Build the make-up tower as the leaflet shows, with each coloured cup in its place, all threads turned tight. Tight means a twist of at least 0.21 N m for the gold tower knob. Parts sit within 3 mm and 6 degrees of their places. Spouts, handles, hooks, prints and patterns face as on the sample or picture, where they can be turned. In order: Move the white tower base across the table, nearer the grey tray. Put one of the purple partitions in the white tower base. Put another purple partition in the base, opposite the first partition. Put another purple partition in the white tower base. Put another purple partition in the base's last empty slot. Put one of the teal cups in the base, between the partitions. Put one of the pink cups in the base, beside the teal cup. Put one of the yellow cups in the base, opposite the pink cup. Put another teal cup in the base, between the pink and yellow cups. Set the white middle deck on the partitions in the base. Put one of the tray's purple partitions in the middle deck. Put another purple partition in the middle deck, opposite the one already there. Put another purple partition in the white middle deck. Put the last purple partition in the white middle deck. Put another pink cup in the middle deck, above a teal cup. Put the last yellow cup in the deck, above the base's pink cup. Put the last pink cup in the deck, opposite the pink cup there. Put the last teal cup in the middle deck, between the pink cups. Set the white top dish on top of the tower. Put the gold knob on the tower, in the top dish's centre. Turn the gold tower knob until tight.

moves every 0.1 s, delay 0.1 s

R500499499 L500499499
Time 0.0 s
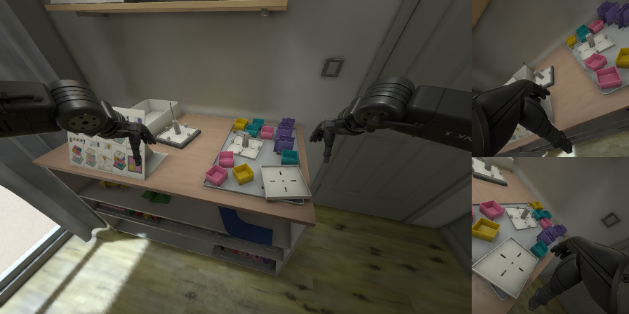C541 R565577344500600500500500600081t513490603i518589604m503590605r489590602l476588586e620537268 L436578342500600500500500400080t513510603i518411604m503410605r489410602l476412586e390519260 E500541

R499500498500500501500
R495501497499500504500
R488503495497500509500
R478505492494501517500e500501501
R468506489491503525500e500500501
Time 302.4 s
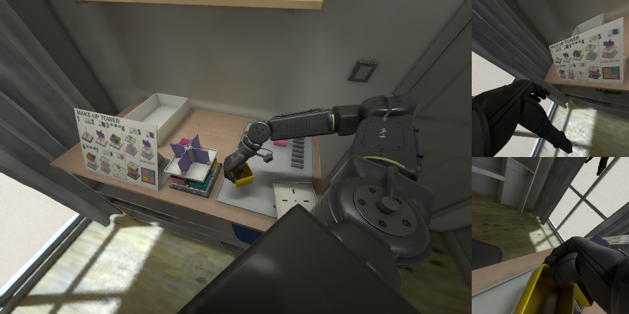C549 R497624330504599487403500474000t512535604i520543605m505544604r492534551l482533546e585559330 L381575279500600500561500421080t513510603i518411604m503410605r489410602l476412586e395515186 E462549

R440456504501515500500
R439457504501516501500r499501498l500501498
R437458504501517501500
R436461505501518501500
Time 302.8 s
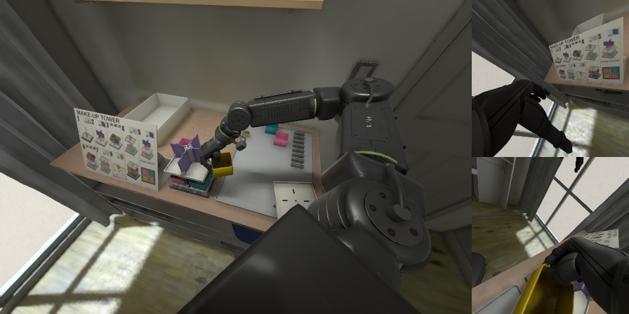C549 R477610332502599487400501490000t512535604i520543605m505544604r492534549l482535544e570552337 L381575279500600500561500421080t513510603i518411604m503410605r489410602l476412586e396515186 E462549

R435463505501518501500e442472514
R434466506501518501500r500501499
R433469507501518501500
R431475510501517501500
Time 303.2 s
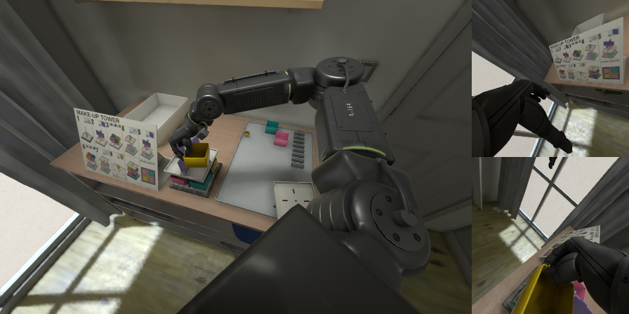C549 R456598334499599488401500510000t512535604i520543605m505544604r491535547l482535543e551543341 L381575279500600500561500421080t513510603i518411604m503410605r489410602l476412586e396515186 E462549

R431483513501514501500
R434499518501509501500
R441517521e439512496
R459537521500501501500e454522497
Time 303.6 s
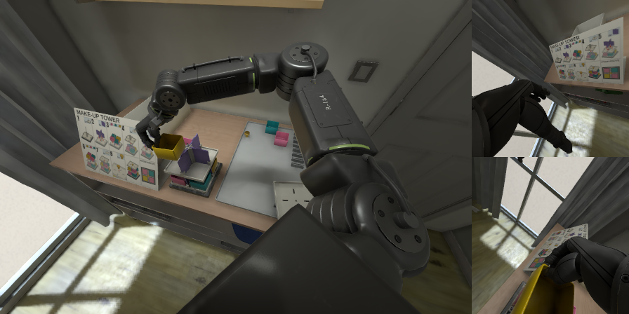C549 R434594339497599488403500524000t512535604i520543605m505544604r491535547l482535543e530542341 L381575279500600500561500421080t513510603i518411604m503410605r489410602l476412586e396515186 E462549

R478549519500498501500
R496550514
R506544509500498501500
R510533505
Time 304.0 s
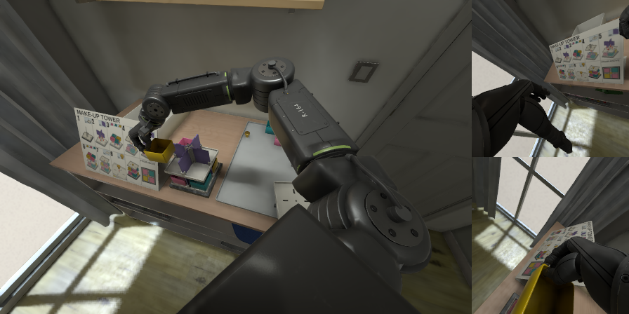C549 R426608345497599488403500523000t512535604i520543605m505544604r491535547l482535543e524550341 L381575279500600500561500421080t513510603i518411604m503410605r489410602l476412586e396515186 E462549

R509523503
R506513501501499500500
hold
hold
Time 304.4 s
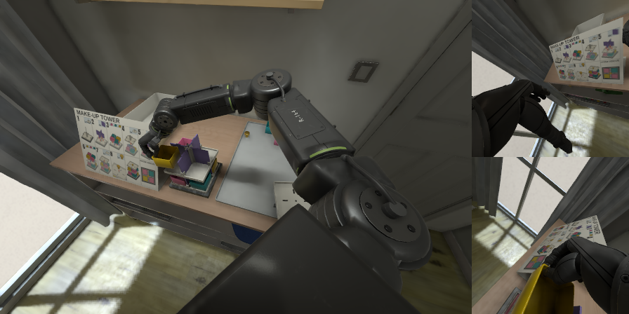C549 R428615346497599488402500522000t512535604i520543605m505544604r491535547l482535543e525554341 L381575279500600500561500421080t513510603i518411604m503410605r489410602l476412586e396515186 E462549

R502500499
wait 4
R502499500
hold
hold
R502499499t509540469i494477486r500501500
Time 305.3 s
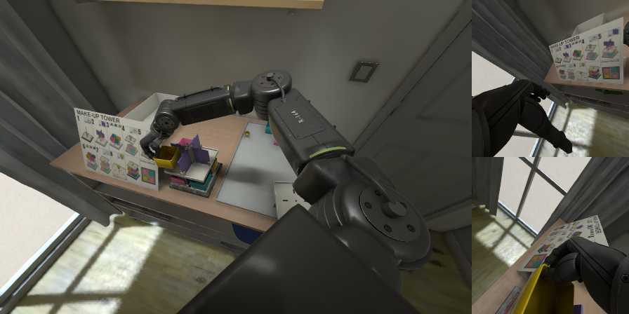C549 R429616346497599488402500521000t512535604i520543605m505544604r491535547l482535543e525554341 L381575279500600500561500421080t513510603i518411604m503410605r489410602l476412586e396515186 E462549

hold
hold
R503500500500503500500
R505500501501506500500
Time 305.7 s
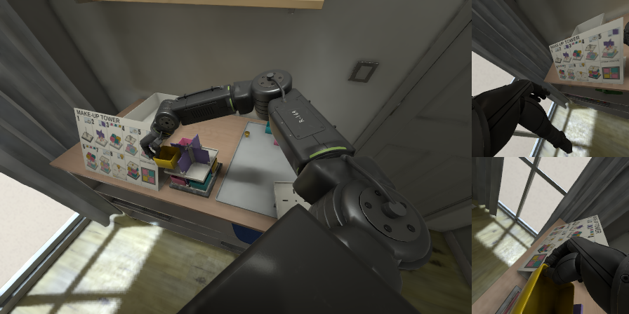C549 R429616346497599488402500522000t512535604i519544605m505544604r492536547l482535543e525554341 L381575279500600500561500421080t513510603i518411604m503410605r489410602l476412586e396515186 E462549

R507502502502508501500
R508503502502508501500
R509504503501506501500e504497501
R510506504e504499501
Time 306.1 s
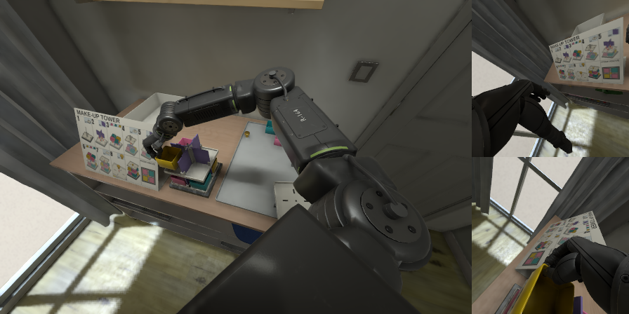C549 R431617347495599490405499530000t512535604i519544605m505544604r492536547l482535543e527553342 L381575279500600500561500421080t513510603i518411604m503410605r489410602l476412586e396515186 E462549

R508508503
R506510502
R504510501
R503510500
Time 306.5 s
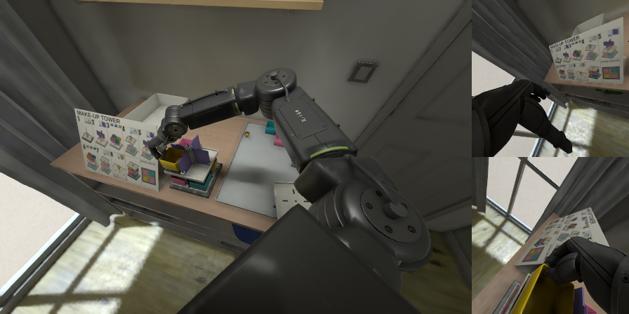C549 R432620348495599490405498531000t512535604i519544605m505544604r492536547l482535543e528554342 L381575279500600500561500421080t513510603i518411604m503410605r489410602l476412586e396515186 E462549

R504509500
R504509501
R504509501
R503509500
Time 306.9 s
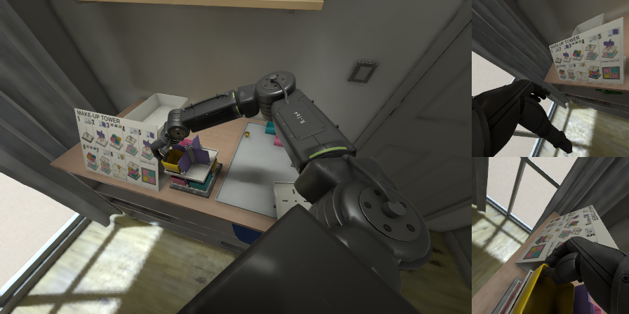C549 R433624348495599490405498531000t512535604i519544605m505544604r492536547l482535543e529555342 L381575279500600500561500421080t513510603i518411604m503410605r489410602l476412586e396515186 E462549

R502509499
R500508498
hold
R500502499
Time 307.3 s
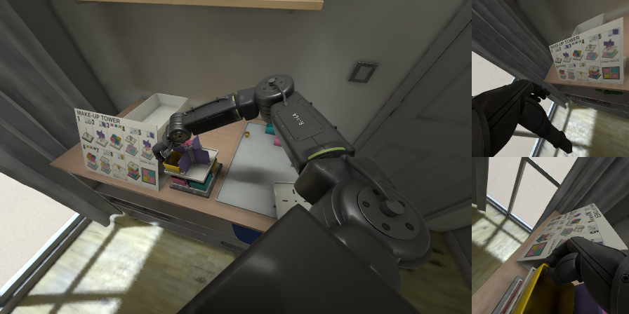C549 R433627348495599490405498531000t512535604i519544605m505544604r492536547l482535543e528557342 L381575279500600500561500421080t513510603i518411604m503410605r489410602l476412586e396515186 E462549

hold
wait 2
R501500499t504523489i497487494m499489494
Rt501500500i500499500m500499500
Rt500499500i500501500m500501500
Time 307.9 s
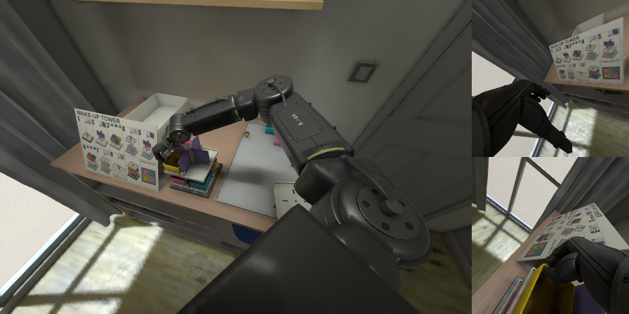C549 R433627348495599490405498531000t513534604i519544605m507544605r492536547l482535543e528557342 L381575279500600500561500421080t513510603i518411604m503410605r489410602l476412586e396515186 E462549

Rt500499500i500502500m498502500
R502498499t500499499i500502499m499502499
R502497499t500499499i500503499m500502499
R501491499t500492500i500508500m500508500r500500501l500499503
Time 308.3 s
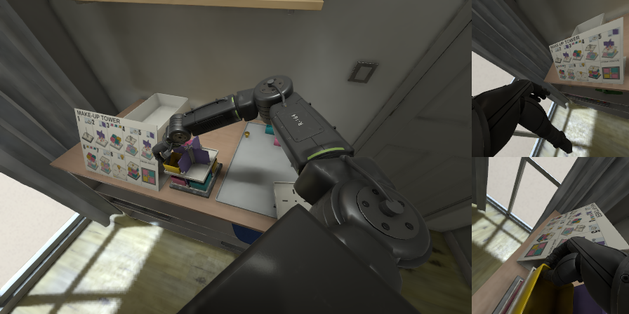C549 R433627348495599490405498531003t513532604i519546605m505547605r492536547l482535543e528557342 L381575279500600500561500421080t513510603i518411604m503410605r489410602l476412586e396515186 E462549

R501483499t500491501i500509501m500509501r500498505
R503474500501502500500t500493501m500507501r500499504l500498505e504485500
R507467503501504500500i501503500l500500503e509479500
R517460509501508501500r500498503l500500502
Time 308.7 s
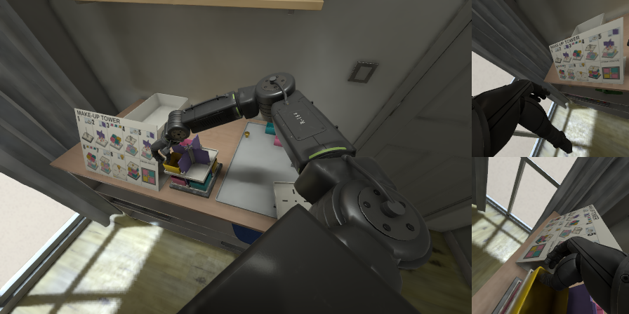C549 R433621348495599491405498532019t512524604i519555606m505555605r492535551l482533547e530553342 L381575279500600500561500421080t513510603i518411604m503410605r489410602l476412586e396515186 E462549

R528454516501511502500r500498503l501500501
R541457523502513502500r500499503l500500501
R550465529502515502500
R557477533503516502500l500500501e552493497
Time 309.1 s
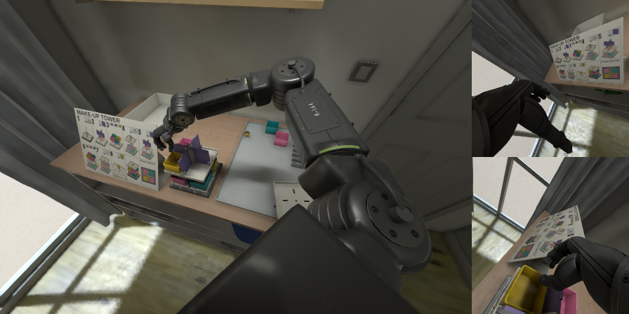C549 R442607354492599493410496543020t513523605i520555605m505555605r492533554l482534548e542546342 L381575279500600500561500421080t513510603i518411604m503410605r489410602l476412586e396515186 E462549

R560488535503517502500r500501501e552499495
R561499535503518502500l501499501e553503492
R562507535503519502500e548509491
R561515534503519501500e544514490
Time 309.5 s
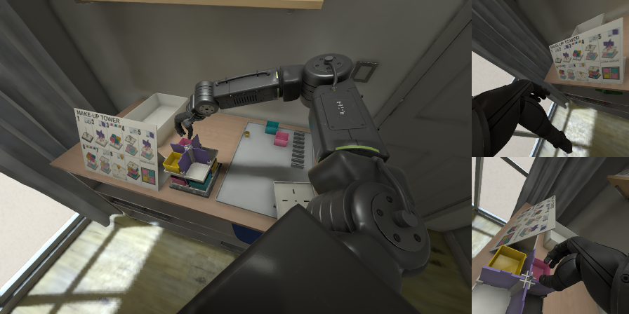C549 R461604366489599499420492559020t513523605i520555605m505555605r492534555l482533549e560546340 L381575279500600500561500421080t513510603i518411604m503410605r489410602l476412586e396515186 E462549

R560520532504519501500e540515489
R559525530504520500500
R559528529504520500500
R558530528503521500500
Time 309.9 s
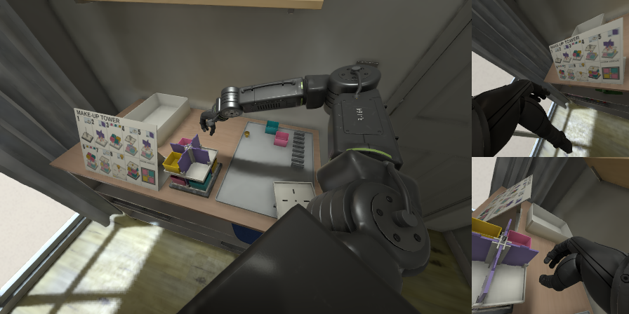C549 R480610377488599505435488575020t513523605i520555605m505555605r492534555l482533550e573552336 L381575279500600500561500421080t513510603i518411604m503410605r489410602l476412586e395515186 E462549

R558532527503521500500
R557533526503522500500
R557534526504522500500
R558534525504523500500
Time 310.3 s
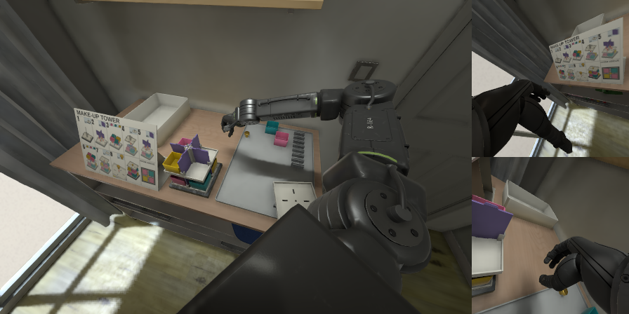C549 R498621386489599511454486588020t513523605i520555605m505555605r492534556l482533550e581557332 L381575279500600500561500421080t513510603i518411604m503410605r489410602l476412586e395515186 E462549

R558533524504524499500e512508493
R559531523503524499500
R559529523503524499500
R561526523503524499500
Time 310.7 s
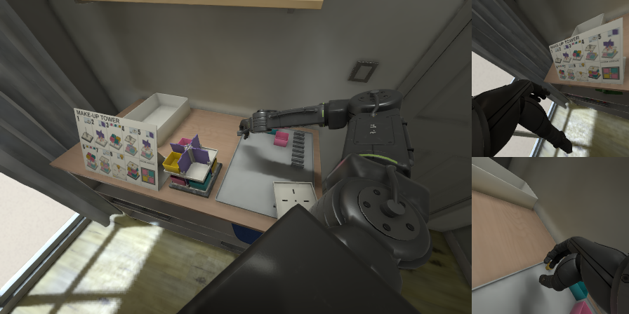C549 R517632394493598516479482596020t513523605i520555605m505555605r492534556l482533550e585560329 L381575279500600500561500421080t513510603i518411604m503410605r489410602l476412586e395515186 E462549

R562524523503525499500
R563521523503525499500
R564519522503524498500
R562516521503523498500
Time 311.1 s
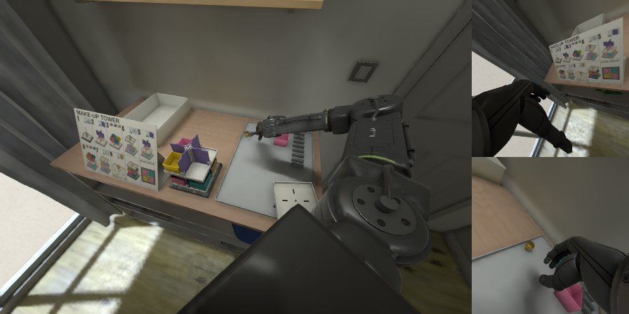C549 R537640402499598520505480598020t513523605i520555605m505555605r492534556l482533550e586563328 L381575279500600500561500421080t513510603i518411604m503410605r489410602l476412586e395515186 E462549

R558514519503521498500e497503502
R549512515502517499500
R540510512502513499500
R529508508501509499500
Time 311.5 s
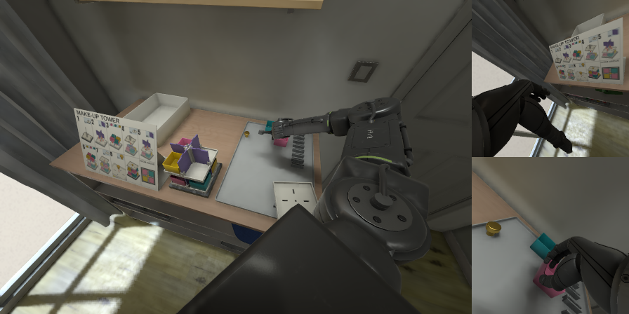C549 R556645408505597522526477594020t513523605i520555605m505555605r492534556l482533550e586564328 L381575279500600500561500421080t513510603i518411604m503410605r489410602l476412586e395515186 E462549

R521507505501506499500
R512504502
hold
hold
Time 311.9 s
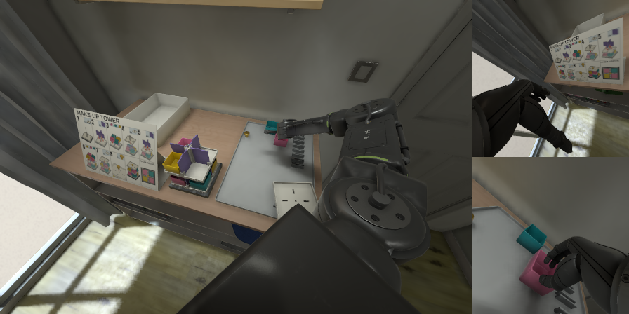C549 R562647410507597523532476592020t513523605i520555605m505555605r492534556l482533550e585565328 L381575279500600500561500421080t513510603i518411604m503410605r489410602l476412586e395515186 E462549

R500499499500501500500
R500499499
hold
hold
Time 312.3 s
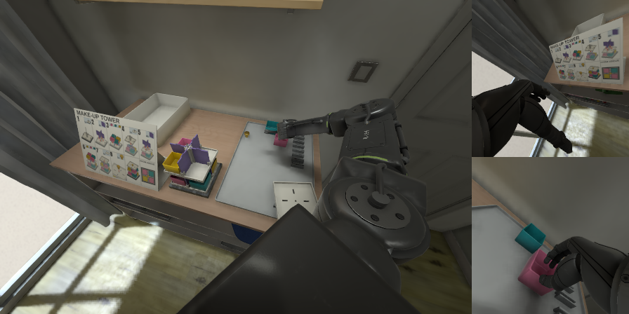C549 R563647411508597522533476591020t513523605i520555605m505555605r492534556l482533550e585565329 L381575279500600500561500421080t513510603i518411604m503410605r489410602l476412586e395515186 E462549

R500504499
R500510499
R500515499
R500516499
R500516498501499499500
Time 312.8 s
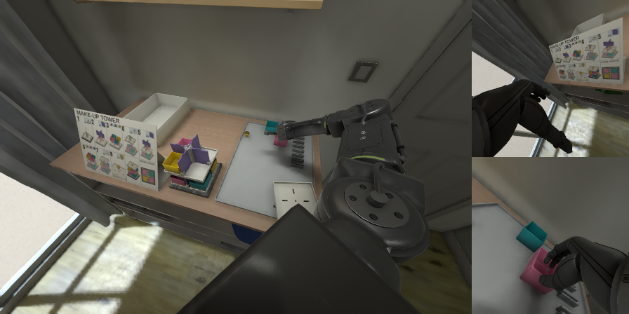C549 R563651411508597522533476591020t513523605i520555605m505555605r492534556l482533550e583566330 L381575279500600500561500421080t513510603i518411604m503410605r489410602l476412586e395515186 E462549

R500514498
hold
R500504499500500500500
hold
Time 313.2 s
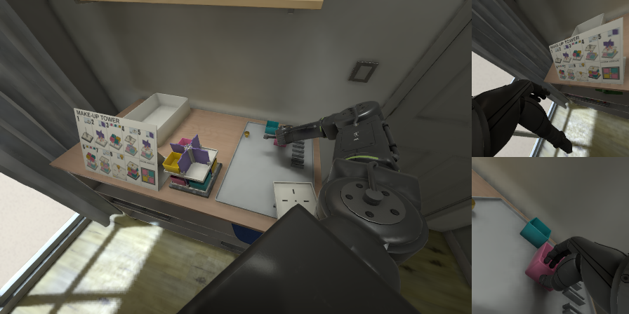C549 R563655411508597523532475591020t513523605i520555605m505555605r492534556l482533550e581568331 L381575279500600500561500421080t513510603i518411604m503410605r489410602l476412586e395515186 E462549

hold
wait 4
R499498498
hold
hold
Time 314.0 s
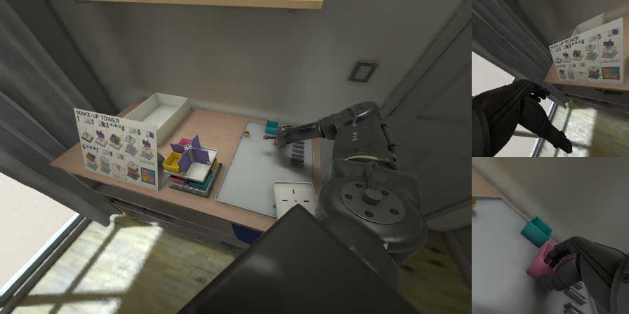C549 R562655410508597523532476591020t513523605i520555605m505555605r492534556l482533550e581568331 L381575279500600500561500421080t513510603i518411604m503410605r489410602l476412586e395515186 E462549

R500499499
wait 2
R500500499t500503500i500498500m500497500
R500501499t500505500i500496500m500495500
Rt500505500i500496500m500495500
R500499499t500505500i500495500m500495500
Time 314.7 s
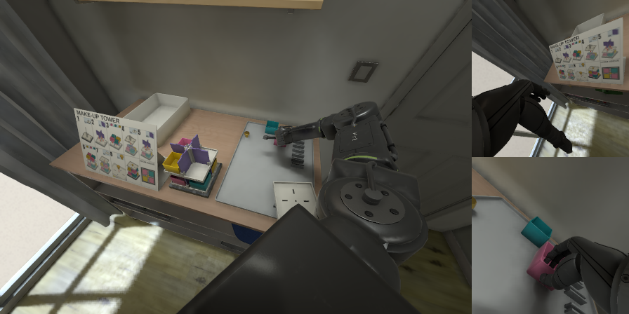C549 R562656411508597523532476591012t513527605i520552605m505551605r492534556l482533550e581568331 L381575279500600500561500421080t513510603i518411604m503410605r489410602l476412586e395515186 E462549

Rt500505500i500495500m500495500
R500499499t500505500i500495500m500495500
Rt500505500i500495500m500494500
R500497498t500505500i500495500m500495500
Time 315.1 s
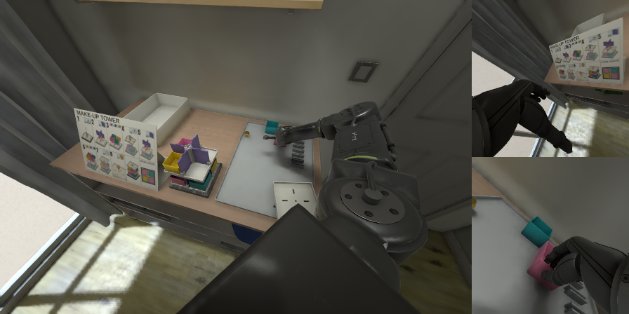C549 R562656411508597523532476591002t513532605i520547605m505546606r492534556l482533550e581568331 L381575279500600500561500421080t513510603i518411604m503410605r489410602l476412586e395515186 E462549

R500489498t500501499m500499499
R500480498t502518492i498492496m499491494r500500499l500500499
R497473496501496500500t505534479i496485491m498484488r500500497l500500498
R493469492501491500500t508543467i494480487m498478484
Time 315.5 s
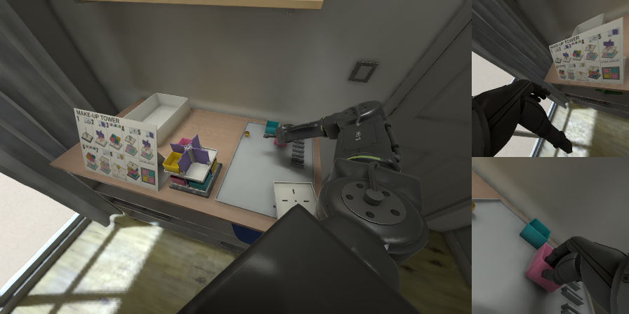C549 R562651410508597523532476592000t513534604i519545605m505545605r492534555l482533549e584566329 L381575279500600500561500421080t513510603i518411604m503410605r489410602l476412586e395515186 E462549

R484465485501485500500t508541469i495479487l501500498
R475462478501481500500t507538471i497476486m498479486r500500498l501501498
R467459472501478500500t506538472r500500498
R462458468501476500500r500500498l500500498
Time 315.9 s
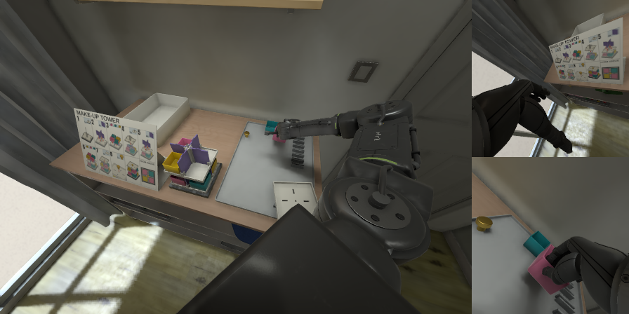C549 R555640405504597525514475596000t514536603i520546605m505544605r492534552l483534546e592562323 L381575279500600500561500421080t513510603i518411604m503410605r489410602l476412586e395515186 E462549

R458457466501475500500
R455457465501475500500t505538472i495477487r500500498l500500498
R454457465501475500500
R453457465501475501500
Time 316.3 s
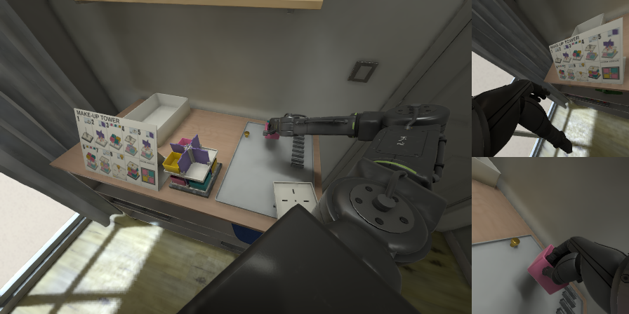C549 R541626394497597526488474596000t514536603i519546605m505544605r492534550l482533544e599560316 L381575279500600500561500421080t513510603i518411604m503410605r489410602l476412586e395515186 E462549

R453458464500475501500r500501498l500501499
R452459464500475501500e505500492
R452460463500475501500e502500496
R451460463501475501500e500500499
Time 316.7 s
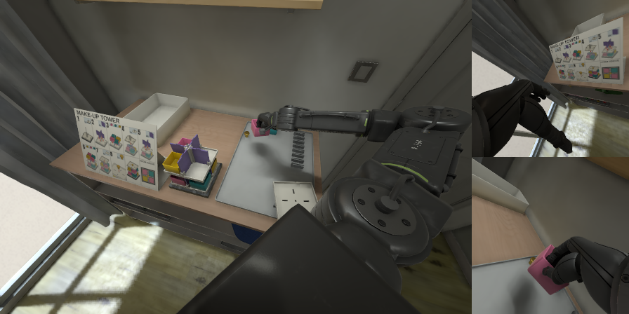C549 R526613383490596525463473589000t514536603i519546605m505544605r492535548l482534544e602559313 L381575279500600500561500421080t513510603i518411604m503410605r489410602l476412586e395515186 E462549

R451461462501474501500
R451463462500474500500r499501499l500501499
R450465461500474500500
R450467460500475500500
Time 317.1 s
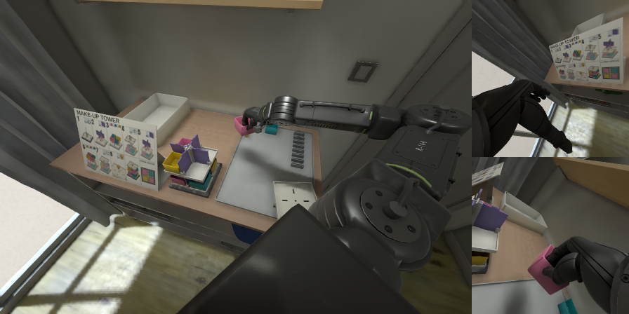C549 R510601372483596521440473575000t514536603i519546605m505544605r491535547l482535543e601559315 L381575279500600500561500421080t513510603i518411604m503410605r489410602l476412586e395515186 E462549

R450469458500475501500
R450471457500475501500t504537472i495476486r500501500
R450476456500475501500
R450481454500475501500
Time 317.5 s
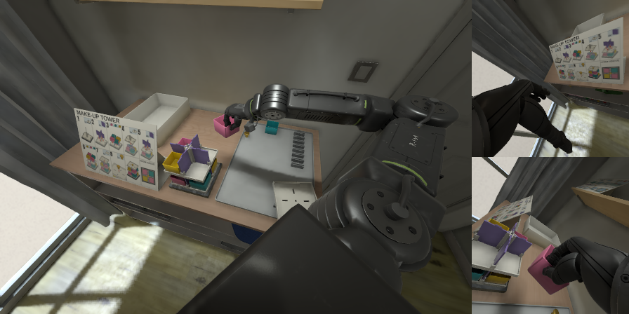C549 R494592359478596516422472556000t513536603i519546605m505544605r491536547l482535543e595557321 L381575279500600500561500421080t513510603i518411604m503410605r489410602l476412586e395515186 E462549

R450491452500475501500e471491525
R452502451500476501500e468492525
R459520454500479502500e470497522
R469536460500483502500e475505518
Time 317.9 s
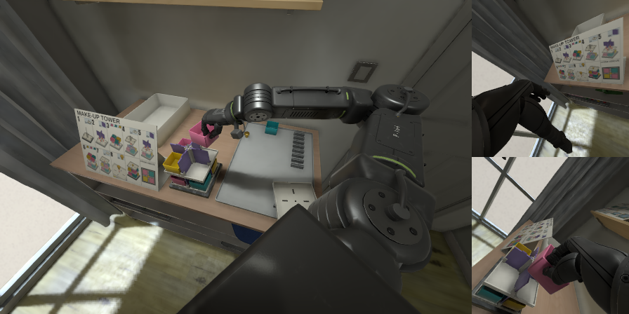C549 R478592344474596510410472534000t513536603i520546605m505544605r491536547l482535543e586555329 L381575279500600500561500421080t513510603i518411604m503410605r489410602l476412586e395515186 E462549

R481548469500489502500t504537473i495477486e482510513
R492552479e487515507
R500547488
R503539493
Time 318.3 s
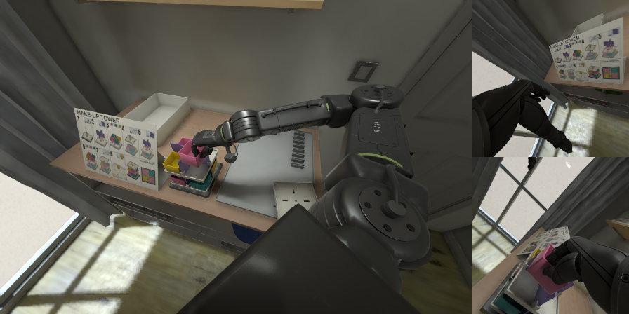C549 R473607336471595508408470525000t513536603i519546605m505544605r491536547l482535543e581558332 L381575279500600500561500421080t513510603i518411604m503410605r489410602l476412586e396515186 E462549

R504528497
R503520499500501500500
hold
R501505499
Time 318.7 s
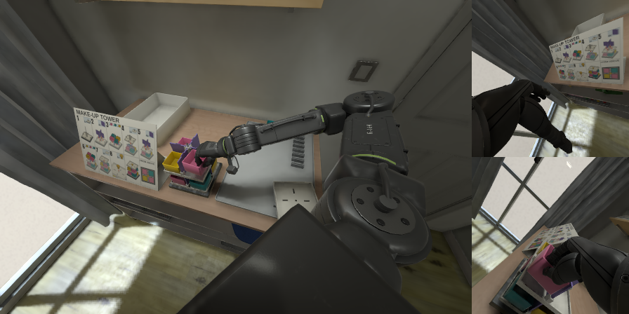C549 R474615335471595508408470526000t513536603i519546605m505544605r491536547l482535543e581561332 L381574279500600500561500421080t513510603i518411604m503410605r489410602l476412586e396515186 E462549

hold
R501500499
hold
Rt503537474m498479485
hold
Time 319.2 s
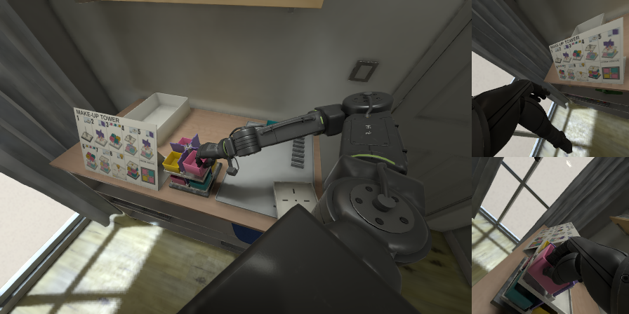C549 R474615335471595508408470526000t513536603i519546605m505544605r491536547l482535543e581561332 L381574279500600500561500421080t513510603i518411604m503410605r489410602l476412586e396515186 E462549

hold
R500500500501497501500
R499501502502494501500
R498503504503491501500
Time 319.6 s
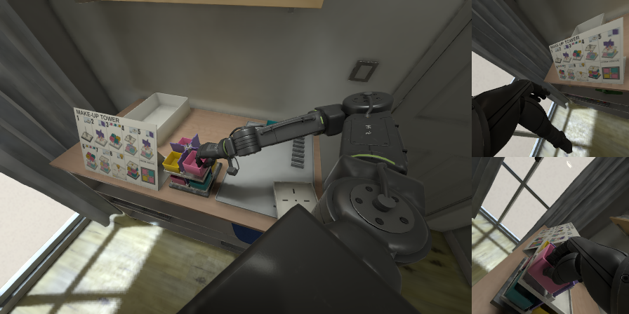C549 R474615336471595508408470523000t513536603i519545605m505544605r491536547l482535543e581561332 L381574279500600500561500421080t513510603i518411604m503410605r489410602l476412586e396515186 E462549

R497504505503491500500
R497505506503493500500
R496506507
R497508506
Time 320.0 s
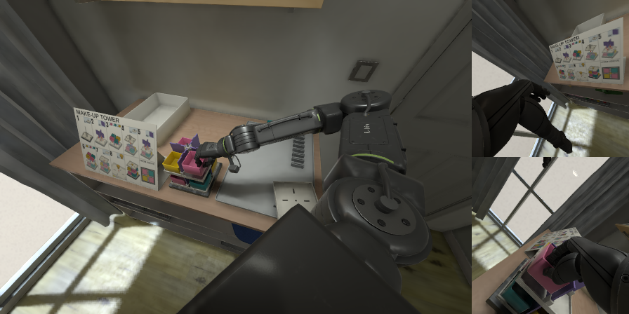C549 R473617338470595508406469514000t513536603i519545605m505544605r491536547l482535543e580561333 L381574279500600500561500421080t513510603i518411604m503410605r489410602l476412586e396515186 E462549

R498509504
R499510502
R499510502
R499510502
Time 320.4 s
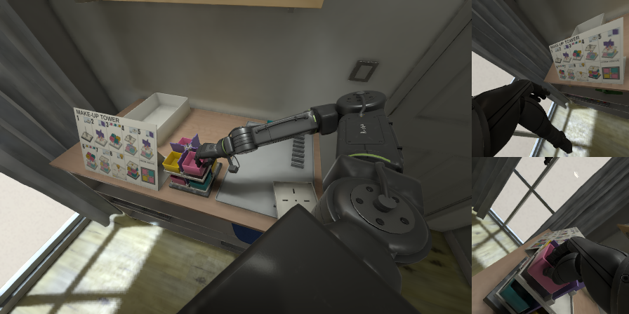C549 R472621339470595508406469514000t513536603i519545605m505544605r491536547l482535543e578562334 L381574279500600500561500421080t513510603i518411604m503410605r489410602l476412586e396515186 E462549

R499509502
R499510501
R500510500
R500509499
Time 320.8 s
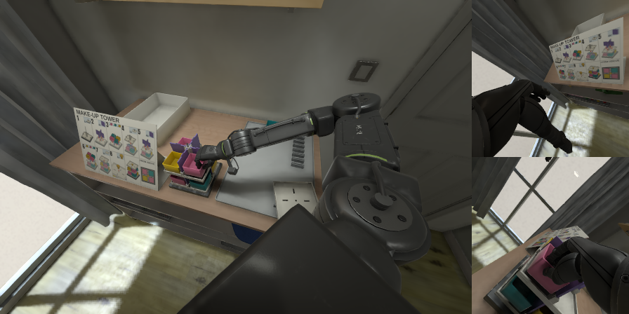C549 R472624340470595508406469514000t513536603i519545605m505544605r491536547l482535543e577564334 L381574279500600500561500421080t513510603i518411604m503410605r489410602l476412586e396515186 E462549

R501508498
R501505498
hold
hold
